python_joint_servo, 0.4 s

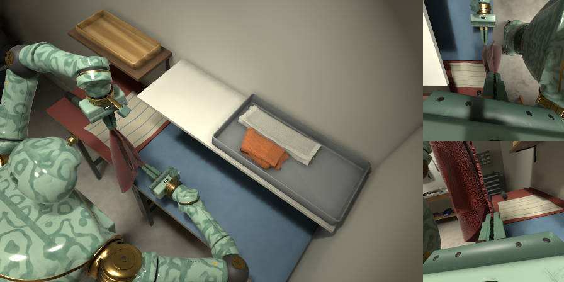R joints 76 52 -93 121 -11 21 -119, 406 -6 923, 2 100 -9, 100 -2 -1, 5. L joints 145 17 -81 93 -97 136 -68, 361 40 1211, -1 1 -100, -97 23 1, 3. Torso joints 234. Base. Camera 96 -479 1960, 45 29 -84, 60 -80 5
right.servo_j([1.326, 0.911, -1.628, 2.106, -0.184, 0.365, -2.078])
right.gripper.move(0.005)
left.servo_j([2.527, 0.301, -1.409, 1.631, -1.700, 2.376, -1.186])
left.gripper.move(0.003)
torso.move(0.234)
base.move(0.000, 0.000, 0.000)

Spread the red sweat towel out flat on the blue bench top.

right.gripper.move(0.007)
left.servo_j([2.527, 0.301, -1.409, 1.631, -1.700, 2.376, -1.188])
left.gripper.move(0.000)
